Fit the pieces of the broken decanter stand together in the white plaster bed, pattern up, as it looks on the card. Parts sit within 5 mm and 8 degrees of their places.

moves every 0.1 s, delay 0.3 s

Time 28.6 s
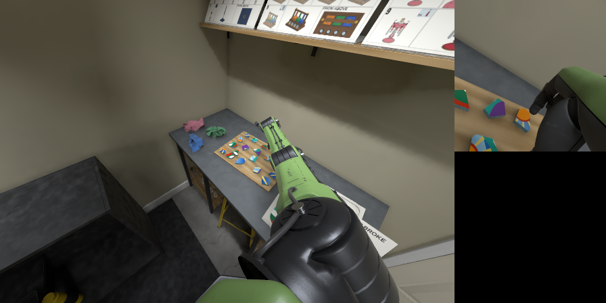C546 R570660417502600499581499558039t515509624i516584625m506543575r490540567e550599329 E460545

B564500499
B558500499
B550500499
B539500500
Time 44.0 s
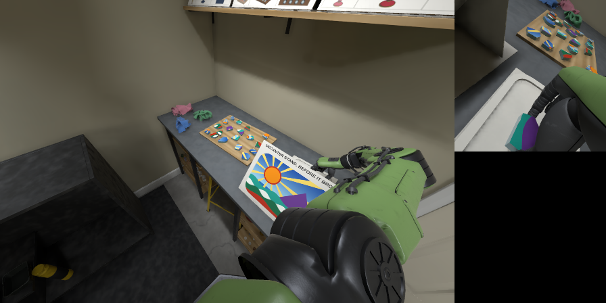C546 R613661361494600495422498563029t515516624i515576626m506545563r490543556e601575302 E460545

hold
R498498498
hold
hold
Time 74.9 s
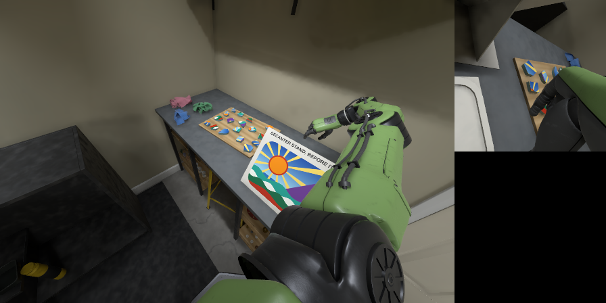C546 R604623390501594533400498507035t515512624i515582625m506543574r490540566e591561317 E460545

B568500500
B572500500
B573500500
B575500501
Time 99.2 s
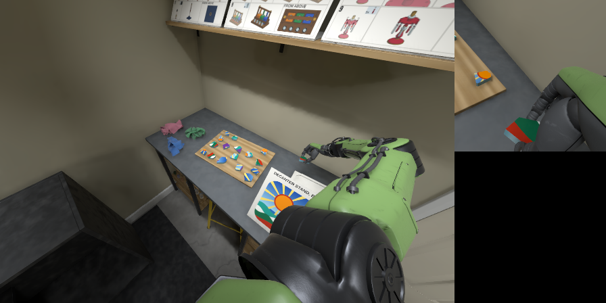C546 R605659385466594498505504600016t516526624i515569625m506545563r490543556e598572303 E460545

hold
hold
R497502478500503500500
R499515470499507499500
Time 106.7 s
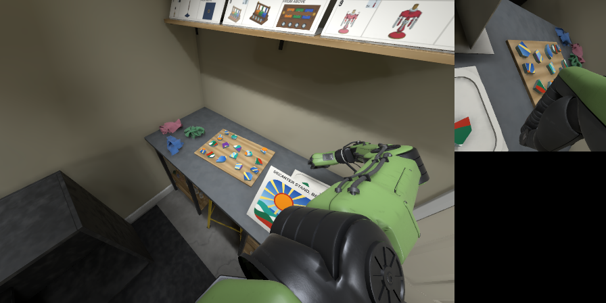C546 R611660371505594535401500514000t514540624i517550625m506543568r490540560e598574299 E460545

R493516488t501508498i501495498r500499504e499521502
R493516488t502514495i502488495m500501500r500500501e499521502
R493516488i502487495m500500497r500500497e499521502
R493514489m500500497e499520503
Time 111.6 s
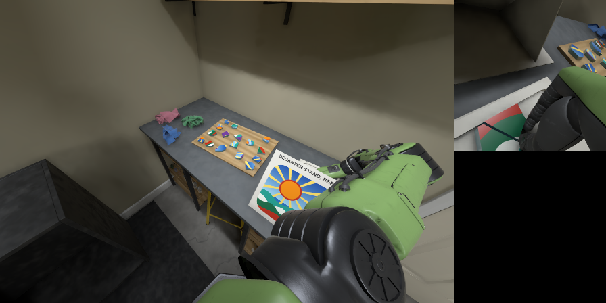C546 R611665347500600502401500514000t515536624i516558625m506543574r490540566e600571298 E460545

R491483490497500500500
R491490489
hold
Rt500498500i500502500
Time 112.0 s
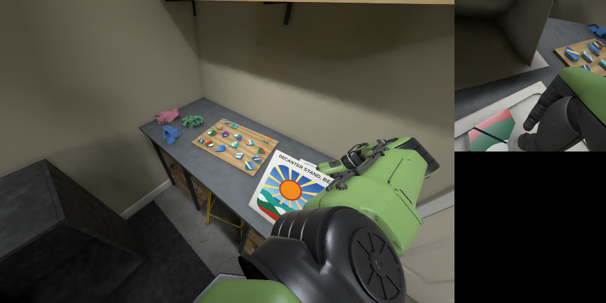C546 R611660348499600496401500514000t515536624i516558625m506543574r490540566e599570300 E460545

R491487497501503500500t500490500i499510500
R490481508502506500500t500482500i499518500
R490477522503512499500t500478500i499522500
R490475533505519499500
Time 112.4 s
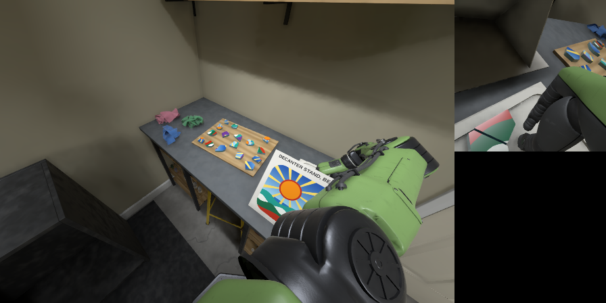C546 R611660348499600495401500514000t515535624i516558625m506543574r490540566e599569301 E460545

R490478538507525499500
R491484538508528499500
R493489534509529500500
R493492531509529501500
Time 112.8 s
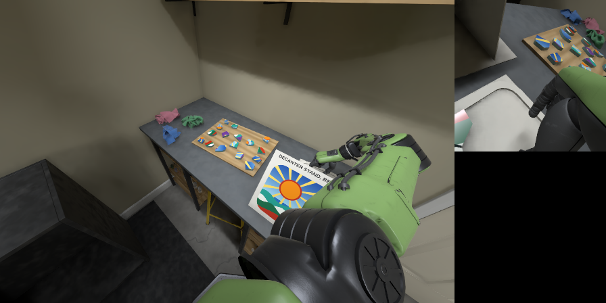C546 R610653363500600500406500534033t515514624i515581625m506543574r490540566e597569303 E460545

R494494527510529502500
R495494525510529503500
R495492521510527504500
R495489516509523505500
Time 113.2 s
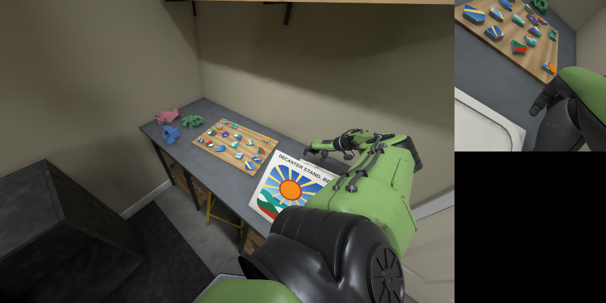C546 R610652382501599511427493568036t515512624i515582625m506543574r490540566e596570304 E460545

R495489510508519504500
R495489504506515504500
R494489497504509502500
R494491490502504501500
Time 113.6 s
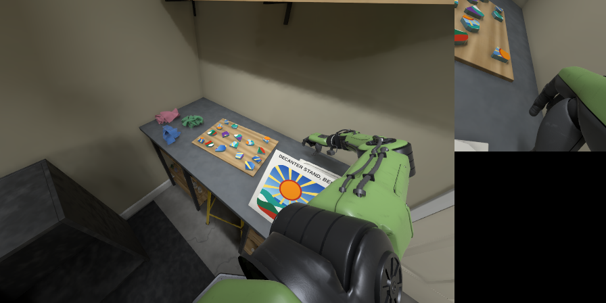C546 R610651396500598522455480587036t515512624i515582625m506543574r490540566e595573304 E460545

hold
hold
hold
B500500506
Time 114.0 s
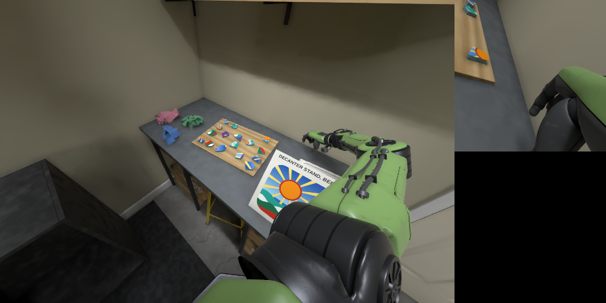C546 R610650401500597526466476591036t515512624i515582625m506543574r490540566e595574304 E460545

B500500521
R492492485 B500500538
R490492486 B500500547
B500500542
B500500526
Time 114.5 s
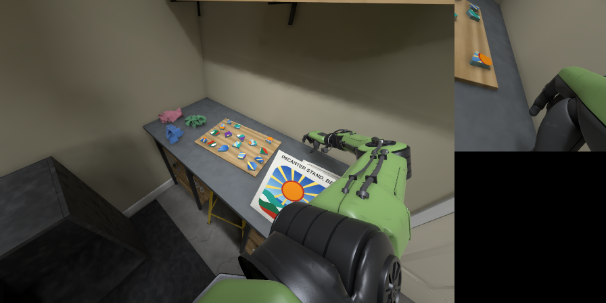C546 R610650401500596526466475591036t515512624i515582625m506543574r490540566e596574303 E460545

R496493486 B503500511
R498498492 B511500501
B522500498
B534500498
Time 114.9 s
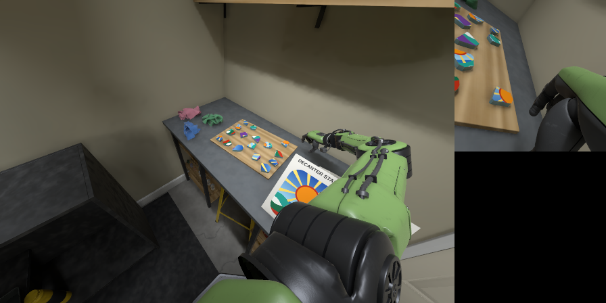C546 R609648403500596527466475591036t515512624i515582625m506543574r490540566e596574309 E460545

B545500499
B553500499
B560500499
B566500499
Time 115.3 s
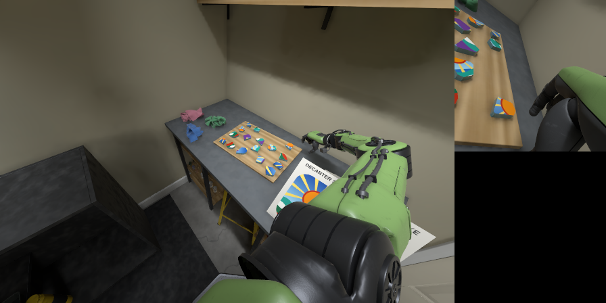C546 R609649402500596526466475591036t515512624i515582625m506543574r490540566e597575307 E460545

B570500500
B571500500
B571500500
B568500500
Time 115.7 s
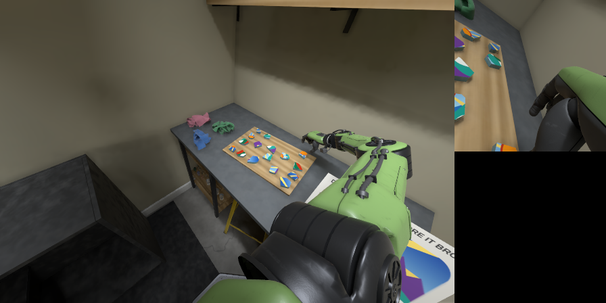C546 R610648402500596527466475591036t515512624i515582625m506543574r490540566e599575307 E460545

B564500500
B558500500
B550500500
R500499497 B541500500
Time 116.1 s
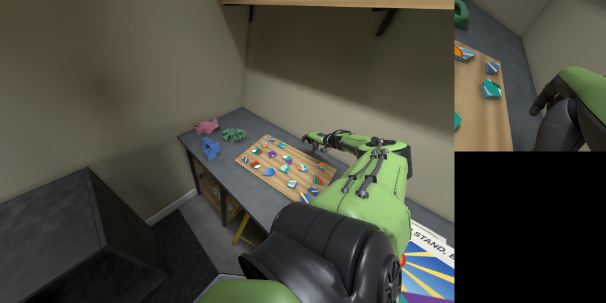C546 R610648402500596526466475591036t515512624i515582625m506543574r490540566e599574306 E460545

B530500500
B519500501
hold
hold
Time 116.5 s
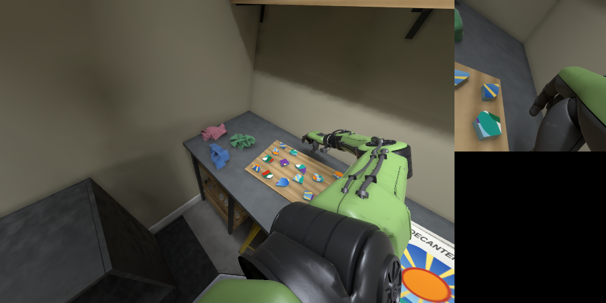C546 R610649402500597526466476591036t515512624i515582625m506543574r490540566e598574307 E460545

hold
hold
hold
hold
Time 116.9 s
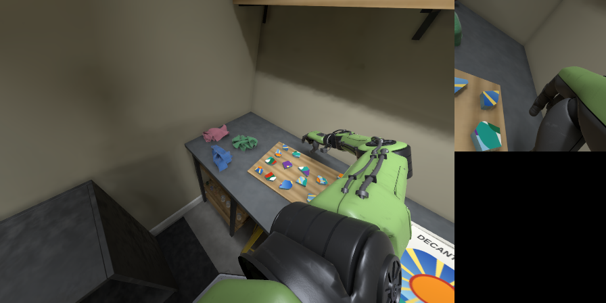C546 R610648402500596526466475591036t515512624i515582625m506543574r490540566e596574309 E460545

hold
R500499498501501500500
R503500502502505501500
R506500506504510502500
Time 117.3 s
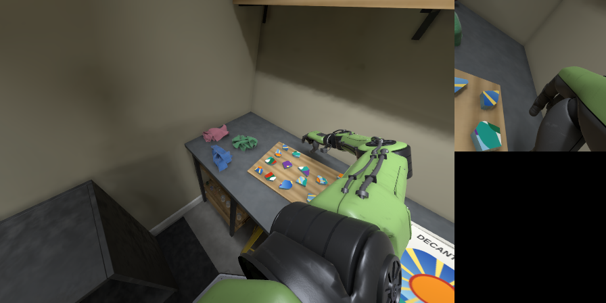C546 R610648402500597526466475591036t515512624i515582625m506543574r490540566e596574309 E460545

R510501511507516503500
R514501514509521504500
R515500515510524505500
R515500515510525506500
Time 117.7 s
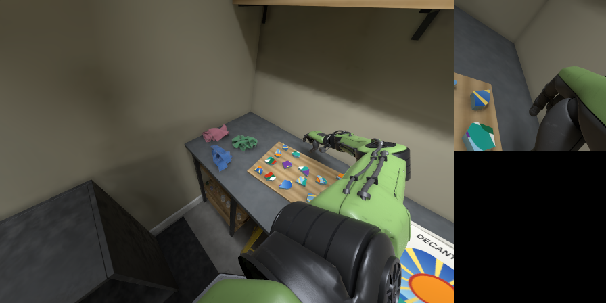C546 R612648404501595530475471593036t515512624i515582625m506543574r490540566e596576308 E460545

R514501513510525507500
R512501511509526507500
R510500509508526507500
R508500507507526507500
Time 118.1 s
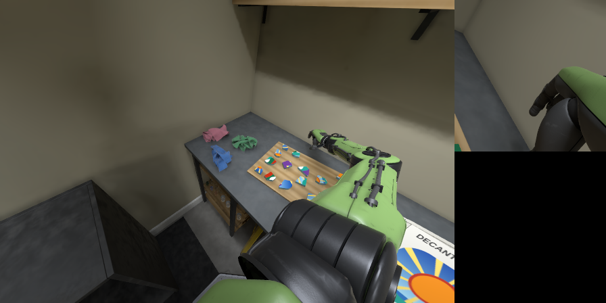C546 R619648412505591541510458590036t515512624i515582625m506543574r490540566e595582307 E460545

R505501505507526508500
R503502504506526509500
R501502503505526509500
R499502501504526509500
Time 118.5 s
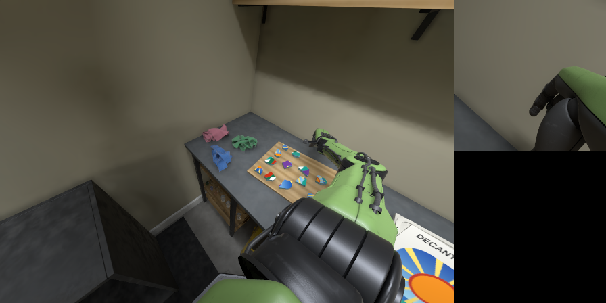C546 R623649416511587547546453575036t515512624i515582625m506543574r490540566e591589309 E460545

R496502499503526510500
R492502496502525511500
R489501494501525511500
R486501492500525512500
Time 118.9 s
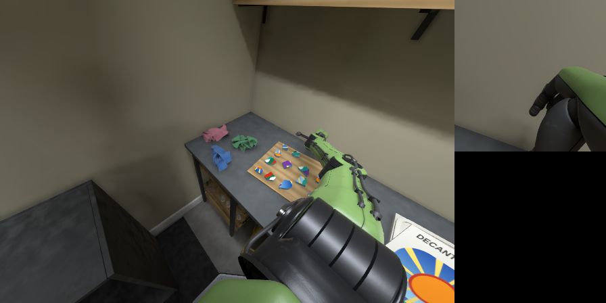C546 R624650418517586548576458550036t515512624i515582625m506543574r490540566e583594313 E460545

R483500491499525512500
R479500488498525513500
R476497486496525513500
R473496485495524513500
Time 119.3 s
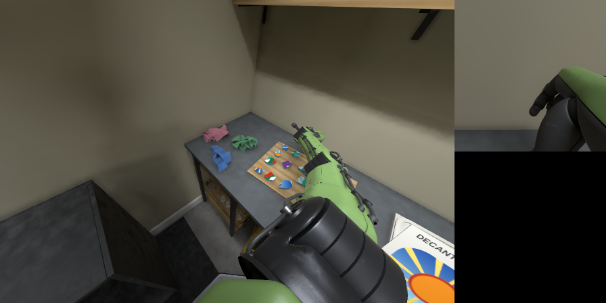C546 R620650416518589542594472518036t515512624i515582625m506543574r490540566e575596318 E460545

R473495484495521511500
R474495484495518510500
R479495486495514508500
R484495489496511506500
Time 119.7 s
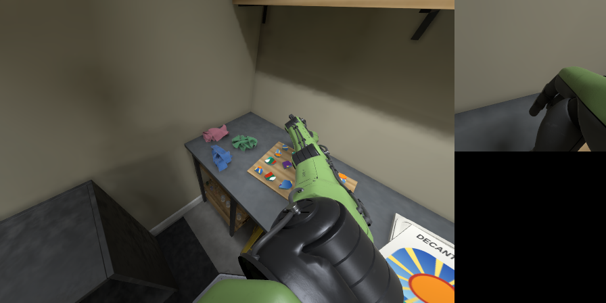C546 R610650410514594531598490486036t515512624i515582625m506543574r490540566e566594325 E460545

R491498492498506503500
R496499496
hold
hold
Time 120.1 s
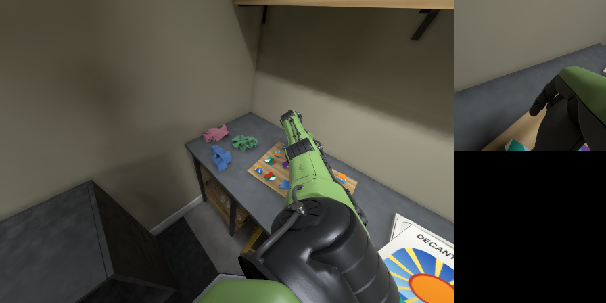C546 R602648405510597523595498468036t515512624i515582625m506543574r490540566e561591329 E460545

R499503498
R499509498e500507501
R499518498e499515501
R500524498e499520501
R500525499e499520501
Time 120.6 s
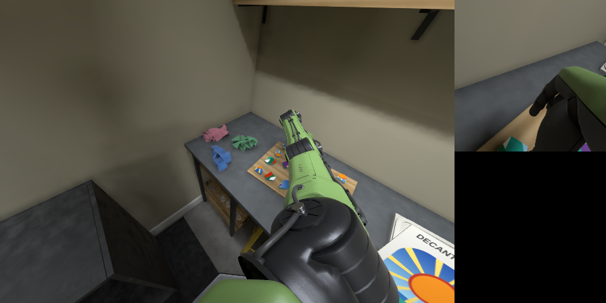C546 R602648405510597523594498467036t515512624i515582625m506543574r490540566e560591329 E460545

R499521499e500520501
R499513499e501517501
hold
hold
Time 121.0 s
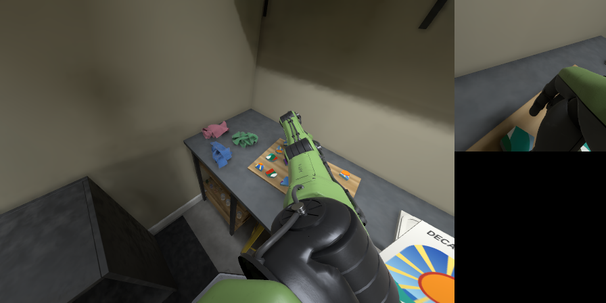C546 R602650405509597523594499467036t515512624i515582625m506543574r490540566e560590329 E460545

hold
hold
hold
R498507498500500501500
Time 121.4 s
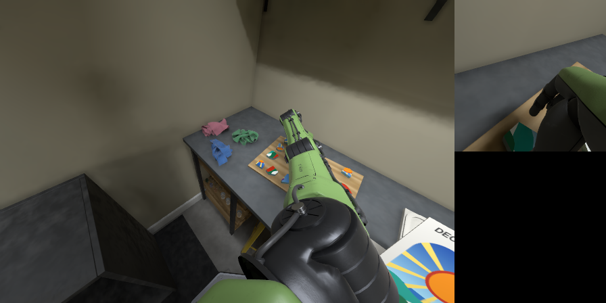C546 R602648405510597523594498467036t515512624i515582625m506543574r490540566e560591329 E460545

R498513498500499502500
R498514498
R499511498501499500500
R499507498
R499504498501500500500
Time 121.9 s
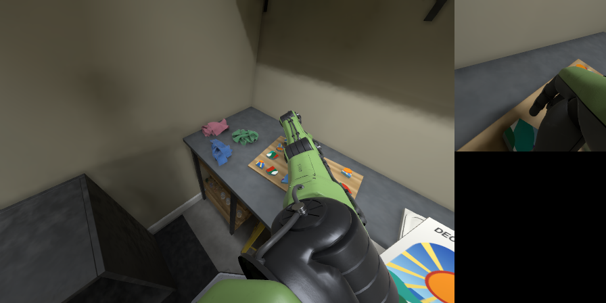C546 R601651405508597523595500468036t515512624i515582625m506543574r490540566e559591329 E460545

R499502499
hold
hold
hold
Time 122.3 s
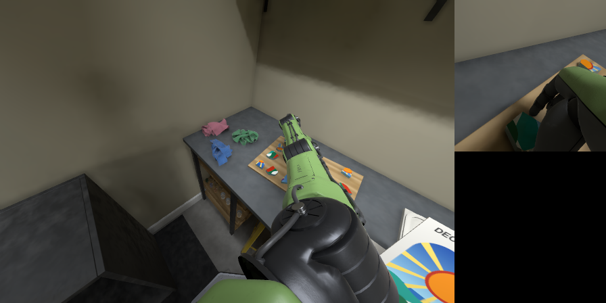C546 R601654405508597524595500468036t515512624i515582625m506543574r490540566e559592329 E460545

Rt500510500i500492500
Rt500503500i500498500
Rt500507500i500494500m500500499r500500499
Ri500495500m500501500r500500501
Ri500495500r500500501
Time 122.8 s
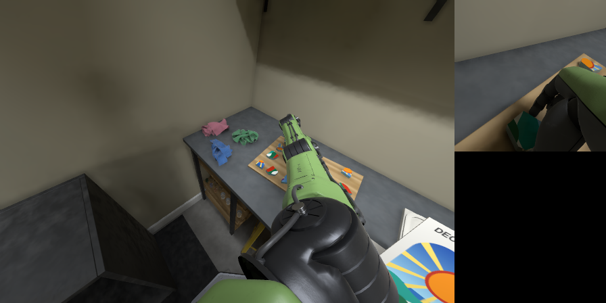C546 R601654405507597524595501468030t515516624i515578625m506543574r490540566e558592329 E460545

Rt500499500i500499500r500500501
Rt500504499i501495499r500500499
Rt500508499i501491499m500500497r500500497
Rt500511498i501489498
Rt501511498m500500497r500500497
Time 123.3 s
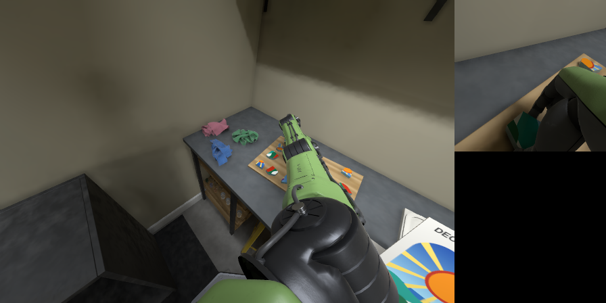C546 R601654405507597524595501468026t515518624i515575626m506544574r490540567e558592329 E460545

R499498498t501512498i501489498m500500497r500500497
R499495498499500500500m500500497r500500497
R500489498m500500497r500500497
R499483499498501500500m500500497r500500497
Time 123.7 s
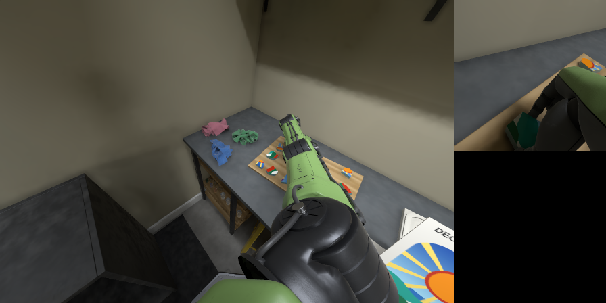C546 R601654405507597524595501468024t515519624i515574625m506544571r490540564e558592329 E460545

R499484498
R499491498m500500497r500501497
hold
hold
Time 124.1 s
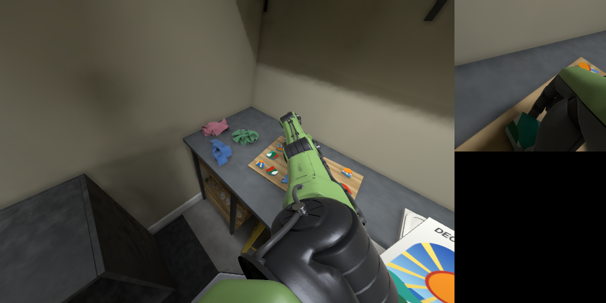C546 R601650405508597522595500468024t515519624i515574625m506544567r490540560e559591330 E460545

R499499498m500501498r500501499
R499498497
R499497497
R500497499500499499500r500501499e502500500
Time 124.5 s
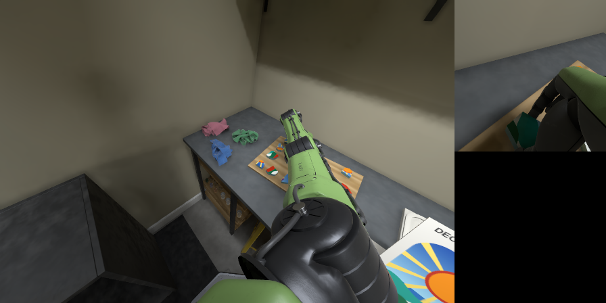C546 R601648405508597522595500468024t515519624i515574625m506544564r490541557e560590330 E460545

R505494505503496497500
R512491512506492494500
R519483520510487491500
R521482523512483488500
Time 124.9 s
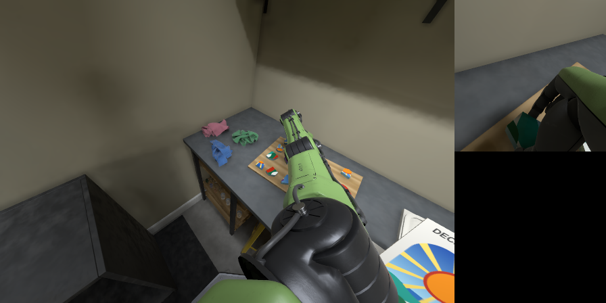C546 R602647405508597522595499468025t515519624i515574625m506545563r490542556e560589330 E460545

R521481524513480486500
R519483523512478485500
R517487520510476485500
R514490516508475485500
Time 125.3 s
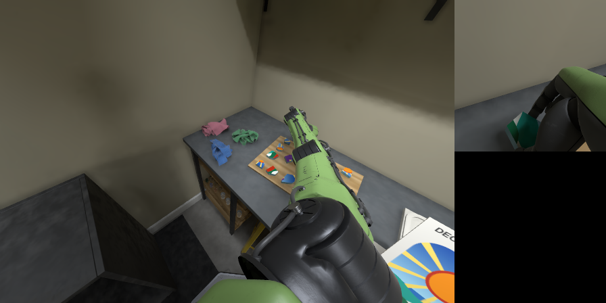C546 R609640415515591538599489487025t515519624i515574625m506545563r490543555e566591327 E460545

R511493512506474486500
R508496507504474487500
R506499502502473487500
R504501498499473488500
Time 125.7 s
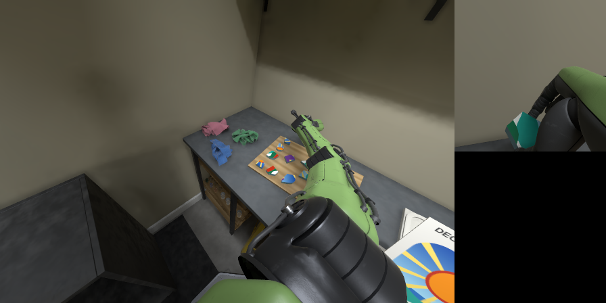C546 R616635424517582555594469517025t515519624i515574625m506545563r490543555e576592320 E460545

R502503494497473489500
R501504491495473491500
R499506488492473492500
R497506485491474492500
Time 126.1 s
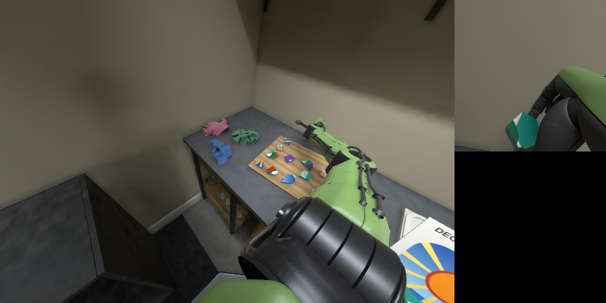C546 R618634425509579561574454549025t515519624i515574625m506545563r490543555e586588313 E460545

R494505482489474492500
R492503480487474493500
R489501479485475494500
R487500479484476495500
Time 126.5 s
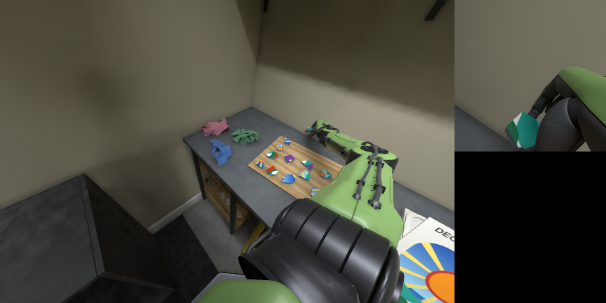C546 R618637421497585553544454577025t515519624i515574625m506545563r490543555e593581310 E460545

R485498481485479495500
R484498483486482496500t502512498
R486497487489486497500
R488497490491490498500
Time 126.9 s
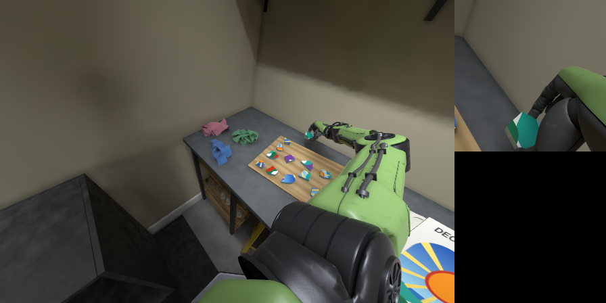C546 R614638412491594532510469595025t515519624i515574625m506545563r490543555e595571311 E460545

R493498493495494499500
R496499496
hold
hold
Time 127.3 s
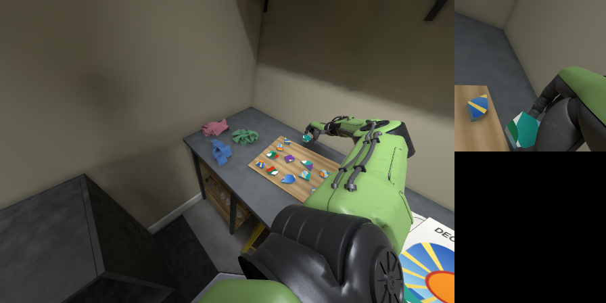C546 R609638407490598516491483598025t516519624i515574625m506545563r490543555e593565315 E460545

hold
hold
B494500500
B483500500
B470500502
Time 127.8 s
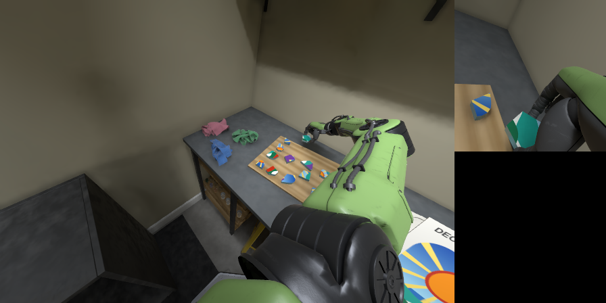C546 R609638407490598515490484598025t516519624i515574625m506545563r490543555e592564315 E460545

B459500504
B449500504
B441500503
B435500502
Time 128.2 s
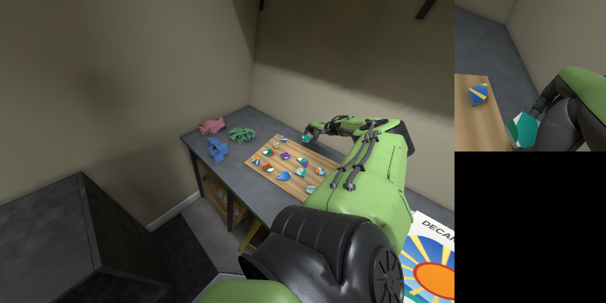C546 R609638407490598515490484598025t516520624i515574625m506545563r490543555e591564315 E460545

B432500502
B431500501
B433500501
B436500501
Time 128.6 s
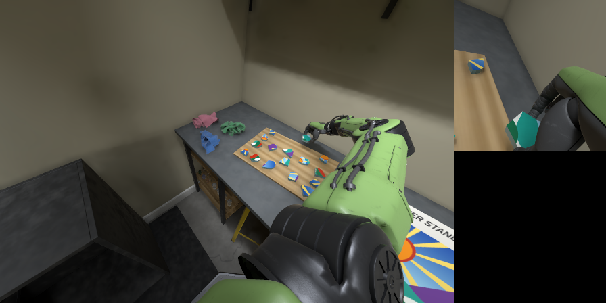C546 R609638407490598515490484598025t516520624i515574625m506545563r490543555e590564318 E460545

B443500501
B452500500
B462500500
B473500500
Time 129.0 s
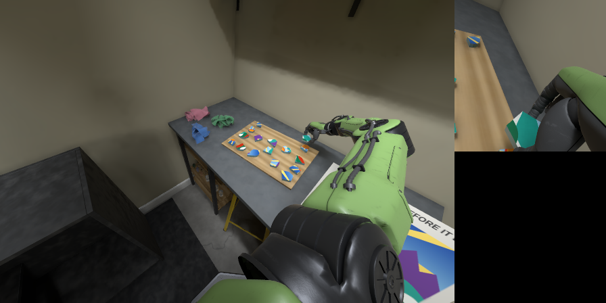C546 R609637407490598516490483598025t516520624i515574625m506545563r490543555e590565318 E460545

B485500500
B496500494
B501500479
R497500499 B501500459
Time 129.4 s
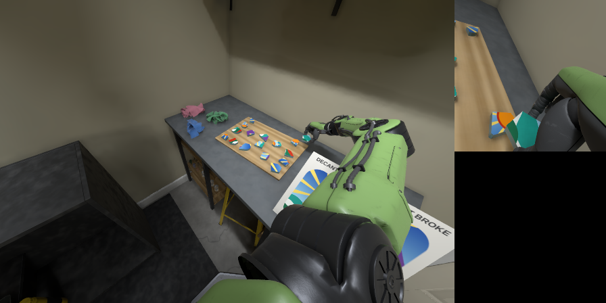C546 R608638407490598516490483598025t516520624i515574625m506545563r490543555e591565316 E460545

R502500496 B500500443
R504496488t500511498 B500500435
B500500435
B500500443
